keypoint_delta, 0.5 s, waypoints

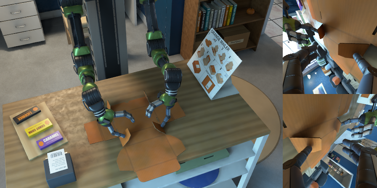R -89 1155 962, 86 51 -6, 49 -78 39, 80, tips 0 -56 146, 12 41 147, -12 41 147. L 43 1155 1012, -62 51 -60, 62 78 2, 94, tips 0 70 142, 12 -41 147, -12 -41 147. Base. Camera 1241, -1 70 72, 100 2 0

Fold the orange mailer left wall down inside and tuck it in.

R437481502513480494497488456t500514500i500501500m500501500 L568474533479478500513520505t500472503i500500500m500500500 B500500500
